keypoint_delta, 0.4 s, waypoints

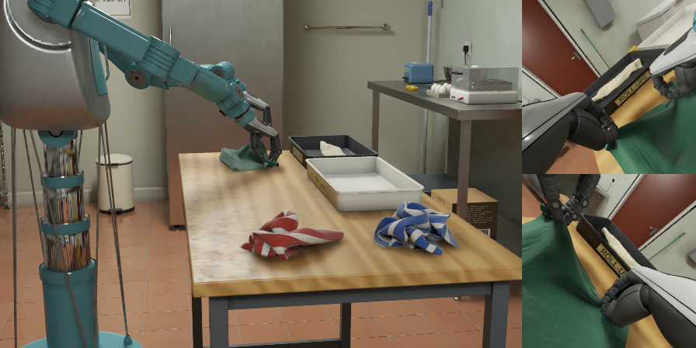R 8 424 2157, 1 100 0, 96 -1 26, 0, tips 15 45 120, 21 57 124, 4 56 122. L -11 366 2316, 5 99 -14, -100 5 2, 0, tips 16 -45 123, 21 -55 126, 4 -51 123. Base. Camera 437, 0 21 98, 100 1 0

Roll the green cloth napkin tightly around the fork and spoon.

R500498499499499499499499499t503517493i499485494m500496499 L499499499t502479490i499519491m501504498 B500500500
